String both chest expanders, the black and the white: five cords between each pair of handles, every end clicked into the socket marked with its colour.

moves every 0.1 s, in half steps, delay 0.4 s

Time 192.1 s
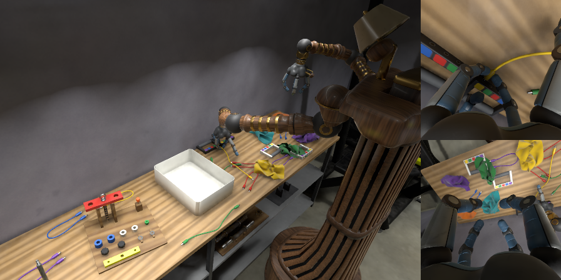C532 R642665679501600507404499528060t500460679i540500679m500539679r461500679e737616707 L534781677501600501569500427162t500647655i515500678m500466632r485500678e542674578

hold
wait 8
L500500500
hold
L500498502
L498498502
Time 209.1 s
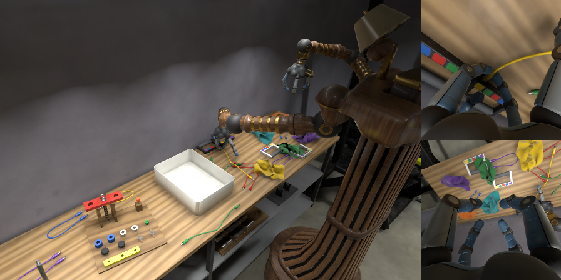C532 R642665679501600507404499528060t500460679i540500679m500539679r461500679e737616707 L534781677501600500569499428162t500648655i513505678m500466632r486505678e543675579

L493498505
hold
L495496505
hold
hold
hold
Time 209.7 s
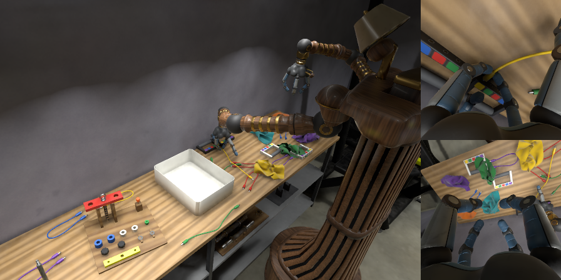C532 R642665679501600507404499528060t500460679i540500679m500539679r461500679e737616707 L533781677501600500569499428162t500648655i514506678m500466632r486506678e543676579

L492498503
L490498503
L491496505
L491496505
hold
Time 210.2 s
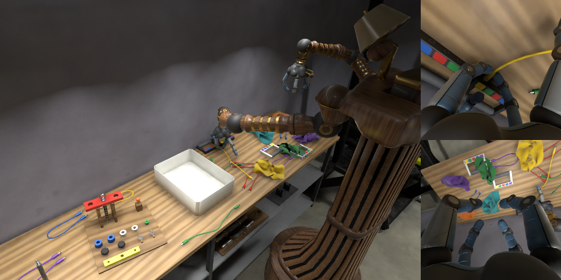C532 R642665679501600507404499528060t500460679i540500679m500539679r461500679e737616707 L533781678501600500569499428162t500648655i513507678m500466632r486507678e543676580

hold
hold
L490496503
L491496505
L491496505
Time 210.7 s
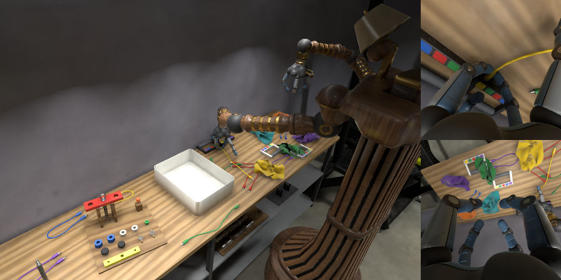C532 R642665679501600507404499528060t500460679i540500679m500539679r461500679e737616707 L533781678501600500569499428162t500648655i514508678m500466632r486508678e544676580

L491496505
L491496505
Li488494494
Lr511497494
hold
hold
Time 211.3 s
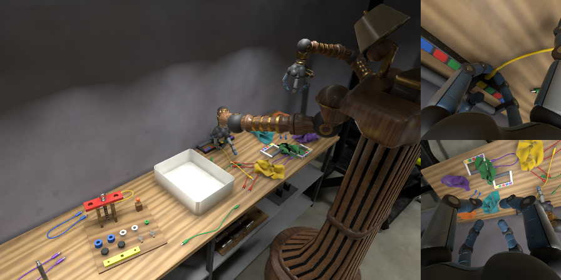C532 R642665679501600507404499528060t500460679i540500679m500539679r461500679e737616707 L532781679501600500569499428162t500648655i515506678m500466632r486506679e544676581

L501498496
L505498491
hold
hold
hold
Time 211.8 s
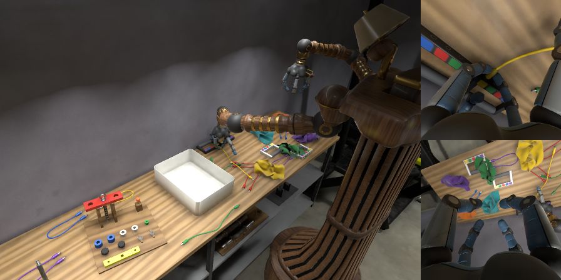C532 R642665679501600507404499528060t500460679i540500679m500539679r461500679e737616707 L532781679501600500569500428162t500648655i515504678m500466632r486504679e544676580

Li508500500r492500501
hold
L502498498i508500500r492500500
hold
Li500499501r500499500
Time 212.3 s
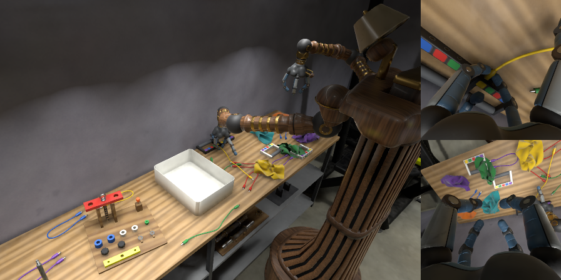C532 R642665679501600507404499528060t500460679i540500679m500539679r461500679e737616707 L532781678500600500569500428162t500648655i515502679m500466632r486502679e543676580

Li497498501r502498500
hold
hold
hold
L505498493e501494508
